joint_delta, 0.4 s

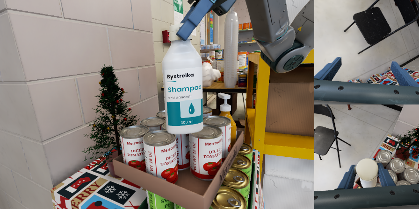R joints 12 37 125 23 -95 -150, 562 -405 472, 64 -16 -76, -24 -97 1, 46. L joints 35 3 86 13 -87 -160, 757 228 400, 54 -17 -82, 21 -92 33, 110. Torso joints 888. Camera 735 -82 430, -32 -91 -25, -93 35 -8

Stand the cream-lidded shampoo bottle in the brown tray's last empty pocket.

R503464515488484465495 L500500501501500500500
